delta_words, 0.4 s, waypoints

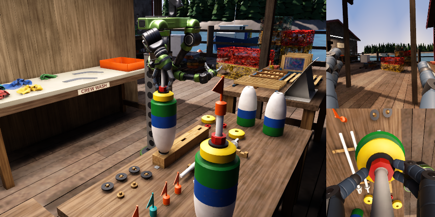R -2 304 1160, -1 100 0, -76 -1 65, 40, tips 0 -29 145, 12 28 146, -12 28 147. L 463 414 2318, 21 -38 90, 98 12 -18, 126, tips 0 75 145, 12 -74 147, -12 -74 147. Base. Camera 726, 0 34 94, 100 1 0

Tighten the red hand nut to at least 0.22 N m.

R down 3 away 1 ccw 41 tipright 1 close 5t500505500i500495500m500494500 L right 0 tipaway 0 B500500500
